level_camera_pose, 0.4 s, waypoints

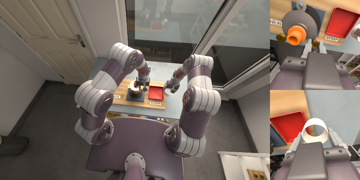R 303 781 440, 0 100 0, 99 0 -13, 84. L 56 693 410, 1 100 1, 100 0 -8, 25. Base. Head 7 60. Camera 885, 0 87 49, 100 0 0
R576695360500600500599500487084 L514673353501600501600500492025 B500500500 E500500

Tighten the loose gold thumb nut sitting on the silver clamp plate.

R576695360500600500599500487074 L514673353501600501549500413000
